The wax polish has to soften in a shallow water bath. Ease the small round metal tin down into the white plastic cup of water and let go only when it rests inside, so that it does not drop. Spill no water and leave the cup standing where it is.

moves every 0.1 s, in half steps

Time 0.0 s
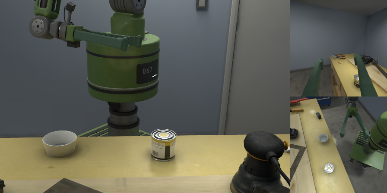C520 R494555526596509473475486404140e437459579

hold
R506512489504504502500
R513530473508512507500
R518546459510520510500
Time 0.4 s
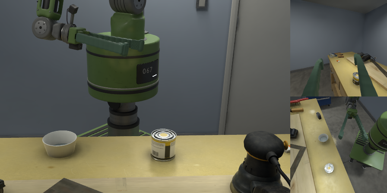C520 R495558523595512470471488405140e438459578

R520552454514526512500
R520550454517528514500
R517548457517530514500
R516546458516530516500
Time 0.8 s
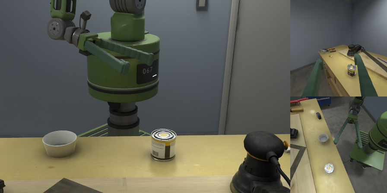C520 R500571512584526452451496413140e444457577

R515544460516530516500
R516544463516530516500
R516544463516528516500
R514542462517528514500
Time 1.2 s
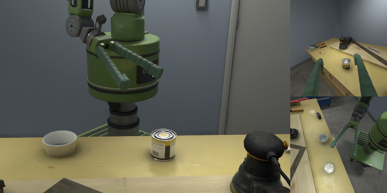C520 R503581503568542440434500425140e455453576

R515542460517530514500
R517546461516530516500
R518546459515528515500
R518548455516528513500
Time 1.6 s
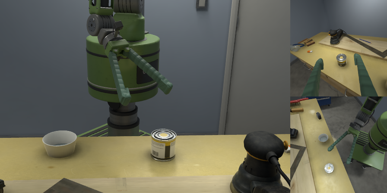C520 R507591494549555433419501441140e468452574

R520550451516528513500
R521544457512522511500
R518532467507514508500
R509520480
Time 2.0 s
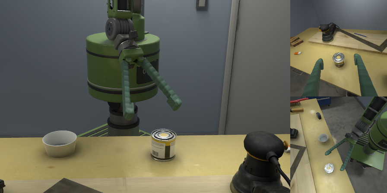C520 R511600486536564432412500453140e481454570

R504508493502502501500
hold
R500498500
hold
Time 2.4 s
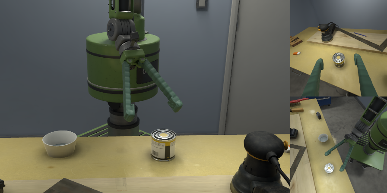C520 R511600485536564432411500454140e482455569

R505506491
R511516481499500502460
R516528470499500502460
R522536464500500500460
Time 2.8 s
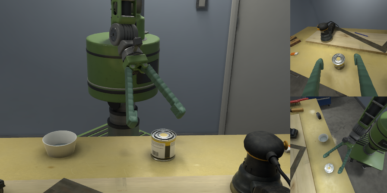C520 R514605480535564432411500453140e484458566

R522536464
R517530468500500500460
R513522475498500499460
R511516481498500499460
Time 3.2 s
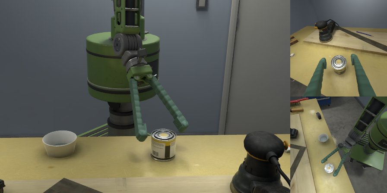C520 R517610474536564432412500453114e486465559

R506510489500502500460
R503502495500502500460
R500500500500500500460
hold
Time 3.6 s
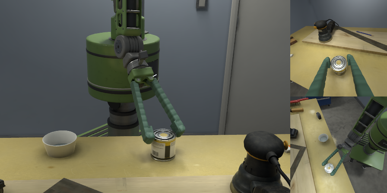C520 R518612473536564432411500454074e487467558

hold
hold
R495482502
R486462501
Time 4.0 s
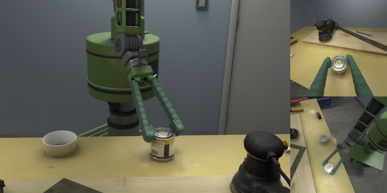C520 R517609473536564432411500454072e487466559

R463446500500502500500
R437444502500506500500
R417452502500512500500
R402462504500516500500
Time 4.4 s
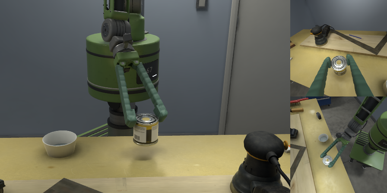C520 R505599474532564431409500458072e480457567

R396472503500520500500
R393478503499522502500
R393484503499524502500
R393490503500524500500
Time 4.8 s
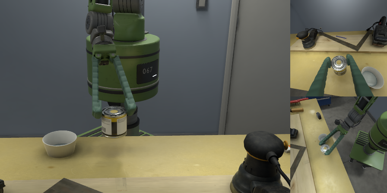C520 R479594475519564426403500475072e470452572

R392494502500524500500
R392496502499522502500
R396500503499520502500
R401502503500520500500
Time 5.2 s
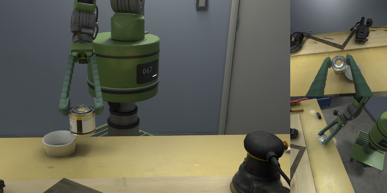C520 R455594476508564423400500490072e461452575

R414504503502516501500
R429508505501512503500
R448510504
R465510501500504500500
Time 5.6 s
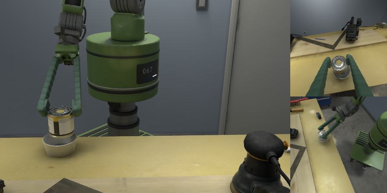C520 R441596477502564423400500497072e455454575

R482504499
hold
hold
hold
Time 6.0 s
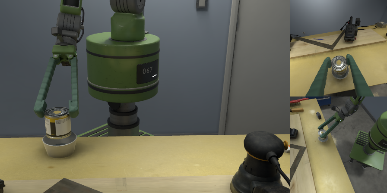C520 R439597477501564423400500498072e453455575

hold
R502514501
R502528501
R501532498
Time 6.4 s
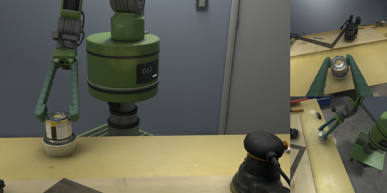C520 R440600477502564423400500498072e453457573

R500526500
R499522502
R500520500
R500518500
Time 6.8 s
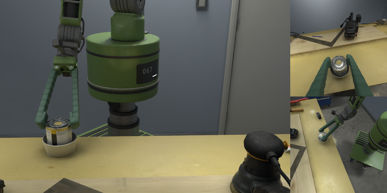C520 R440606476502564423400500498072e451462569

R500516500
R499514502
R500510500
R502508501
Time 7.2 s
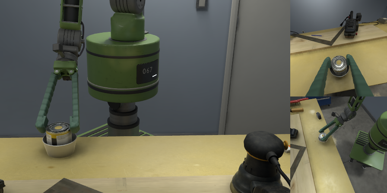C520 R440609476502564423400500498072e450464567

R502508501
R499508502
R499506502
hold
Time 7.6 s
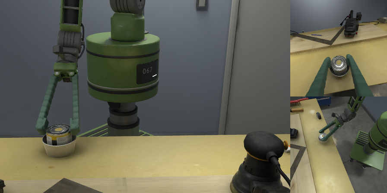C520 R440611476502564423400500498072e450465566

R502502501
hold
hold
R500504500500500500521
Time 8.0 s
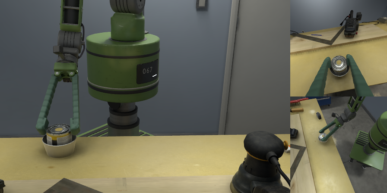C520 R440611476501564423400500498072e450465566

hold
hold
hold
hold
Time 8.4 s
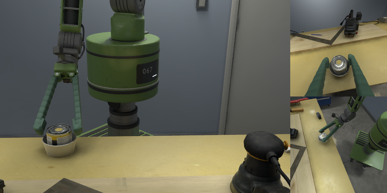C520 R440611476502564423400500498089e450466566

hold
hold
hold
R500490504500500500540
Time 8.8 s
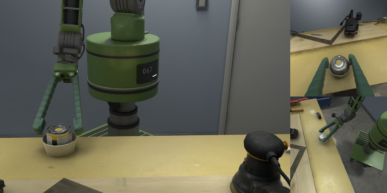C520 R440611477502564423400500498093e450466566

R500472512500500500540
R499450522500500500540
R499434536500500500540
R498428545500500500540
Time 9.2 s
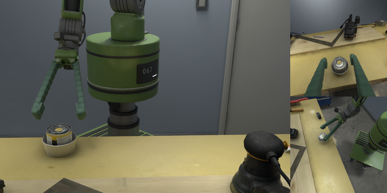C520 R440599483501564423400500498111e451457573

R498430549500500500534
R497440546
R500454538
R500472525
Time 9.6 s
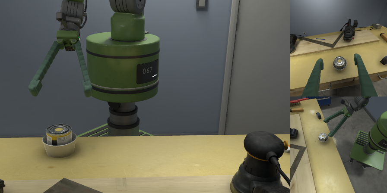C520 R439587492501564423400500499140e455445587

hold
R500500500
hold
hold
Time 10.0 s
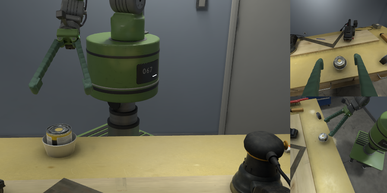C520 R439586493501564423400500498140e455444589

hold
R500500500
hold
hold
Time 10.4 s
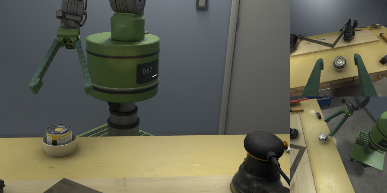C520 R439586493501564423400500498140e455444589

hold
hold
hold
hold
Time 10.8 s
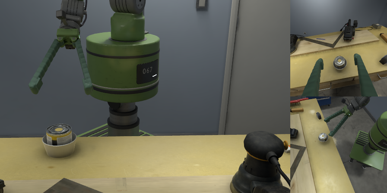C520 R439586493501564423400500498140e455444589

hold
hold
hold
hold
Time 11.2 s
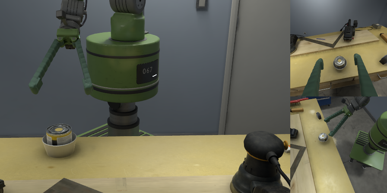C520 R439586493501564423400500498140e455444589

done
